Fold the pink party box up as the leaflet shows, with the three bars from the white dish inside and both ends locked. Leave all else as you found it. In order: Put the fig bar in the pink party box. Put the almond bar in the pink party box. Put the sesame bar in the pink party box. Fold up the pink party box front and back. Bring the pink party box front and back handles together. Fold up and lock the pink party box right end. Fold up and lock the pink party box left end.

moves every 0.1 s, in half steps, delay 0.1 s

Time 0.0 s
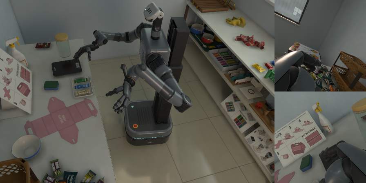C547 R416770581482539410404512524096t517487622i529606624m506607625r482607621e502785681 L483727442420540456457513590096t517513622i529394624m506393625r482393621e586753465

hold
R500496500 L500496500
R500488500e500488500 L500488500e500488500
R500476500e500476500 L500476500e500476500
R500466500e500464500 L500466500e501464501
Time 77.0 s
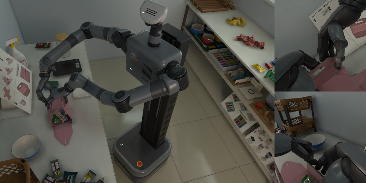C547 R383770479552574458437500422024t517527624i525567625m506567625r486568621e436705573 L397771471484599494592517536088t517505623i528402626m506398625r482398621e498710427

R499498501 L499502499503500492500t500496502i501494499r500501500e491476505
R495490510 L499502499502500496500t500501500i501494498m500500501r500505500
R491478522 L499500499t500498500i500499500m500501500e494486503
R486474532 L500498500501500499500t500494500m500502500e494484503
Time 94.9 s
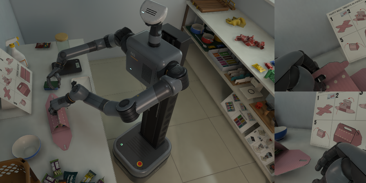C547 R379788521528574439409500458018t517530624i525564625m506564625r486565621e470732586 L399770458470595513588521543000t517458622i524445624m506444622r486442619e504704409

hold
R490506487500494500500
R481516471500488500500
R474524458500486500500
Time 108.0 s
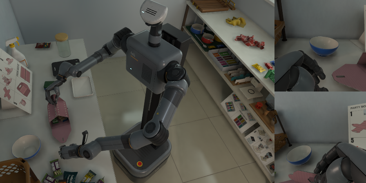C547 R393766467520568430404499472000t516541622i524554624m506555624r487550620e469743575 L423790407474574561592500539018t517470624i525436625m506436625r486435621e534708384

L478528532500506500500
L481524538
R501498499 L485514539
R506504492506500503500 L491504534
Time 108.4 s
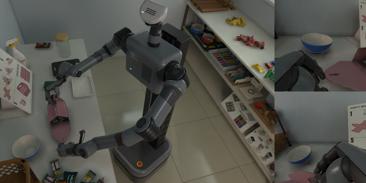C547 R393766468520568430404499472000t516541622i524554624m506555624r487550620e469743575 L418795414476574563594500535018t517470624i525436625m506436625r486435621e526711389

R509510483513500505500 L491492525
R512512475518500508500t508535480i498476487 L492486521
R514514471520500509500 L495484518
R512514472518500508500 L497484517
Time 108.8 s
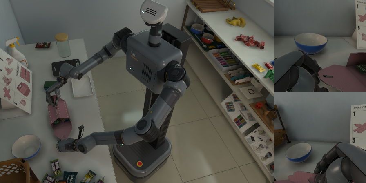C547 R395768465518575436404498471000t516541622i524554624m506555624r487550620e468744572 L416794420476574562594500535018t517470624i525436625m506436625r486435621e527715391

R509510478515500507500 L497484514
R506506489 L498490510
L500496503
hold
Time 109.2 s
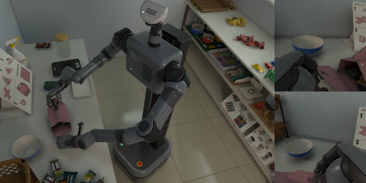C547 R397770460514582444404496471000t517540623i524554624m506555624r487551621e467747567 L415791423476574562594501535018t517470624i525436625m506436625r486435621e528716390

hold
hold
L498488516500498500500i500501499
L495474532500496500500
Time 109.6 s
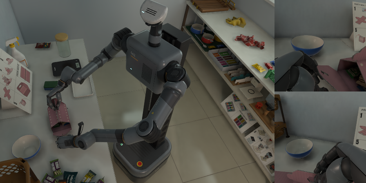C547 R397770461514581444404496471000t517541623i524554624m506555624r487551621e467747567 L415791423476574563594500535018t517470624i525436625m506436625r486435621e529716390

L487472548500494500500
L482476556
L480486552
L483494541i500499501
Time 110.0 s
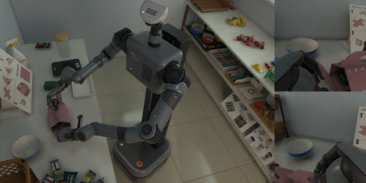C547 R397770460514581444404496471000t517541623i524554624m506555624r487551621e467747567 L413786432474574562592500538018t517470624i525437624m506436625r486435621e531723393

L489500529
L491500522
L492500518
L494500514
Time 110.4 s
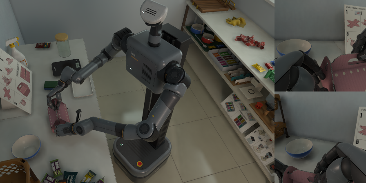C547 R397770461514581444404496471000t517541623i524554624m506555624r487551621e467747567 L410785439474574562593500538018t517470624i525436625m506436625r486435621e529726397

L495500513
L497500511i500499500
hold
Rt508534481r500496498 L500500506
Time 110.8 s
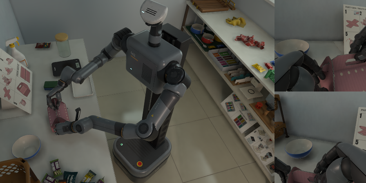C547 R396770461514582444404496471000t517541623i524554624m506555624r487551621e467747567 L409785441474575561592500538018t517470624i525437625m506436625r486435621e528727398

L504494496
L507486485
L509482475
L511486473
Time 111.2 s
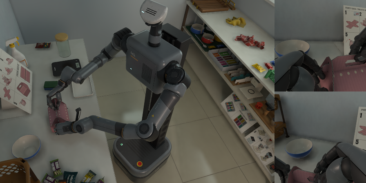C547 R396770461514582444404496471000t517540623i524554624m506555624r487550621e467747567 L409784440474574562592500538018t517470624i525436625m506436625r486435621e529726396

L508492482
hold
R500502500
hold
